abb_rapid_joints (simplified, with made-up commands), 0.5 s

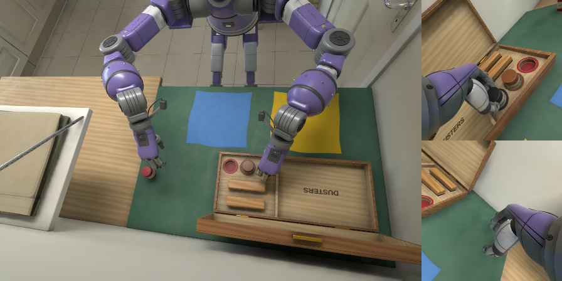R joints 132 37 -81 75 -107 71 -150, 702 -170 131, 0 0 -100, 98 17 0, 45, tips 15 17 124, 23 77 125, 6 77 126, -10 40 66. L joints 126 41 -84 74 78 -59 15, 701 192 56, -1 1 -100, -94 35 1, 33, tips 15 -23 124, 23 -72 125, 6 -71 125, -10 -43 56. Torso joints 246. Base. Camera 890 152 838, -33 -20 -92, -11 98 -17
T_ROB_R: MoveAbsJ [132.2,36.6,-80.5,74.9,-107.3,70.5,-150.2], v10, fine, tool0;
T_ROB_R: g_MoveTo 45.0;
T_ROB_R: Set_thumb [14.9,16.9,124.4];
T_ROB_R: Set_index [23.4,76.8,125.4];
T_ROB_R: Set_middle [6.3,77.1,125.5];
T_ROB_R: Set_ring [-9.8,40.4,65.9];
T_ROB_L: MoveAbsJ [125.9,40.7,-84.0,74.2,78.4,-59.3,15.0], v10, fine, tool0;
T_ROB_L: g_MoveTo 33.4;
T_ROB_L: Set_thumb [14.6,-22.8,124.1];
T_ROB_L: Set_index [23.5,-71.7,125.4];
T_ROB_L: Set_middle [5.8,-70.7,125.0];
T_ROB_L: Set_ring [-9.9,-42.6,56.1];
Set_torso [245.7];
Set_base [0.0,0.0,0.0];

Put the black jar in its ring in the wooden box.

T_ROB_R: MoveAbsJ [132.2,36.6,-80.5,75.0,-107.3,70.5,-150.1], v10, fine, tool0;
T_ROB_R: g_MoveTo 45.2;
T_ROB_R: Set_thumb [14.8,17.1,124.4];
T_ROB_R: Set_middle [6.3,77.0,125.5];
T_ROB_R: Set_ring [-9.8,40.4,65.6];
T_ROB_L: g_MoveTo 42.5;
T_ROB_L: Set_thumb [14.6,-17.4,124.4];
T_ROB_L: Set_index [23.6,-77.1,125.5];
T_ROB_L: Set_middle [5.8,-75.9,125.1];
T_ROB_L: Set_ring [-9.9,-42.2,57.6];
Set_base [0.2,0.2,0.0];
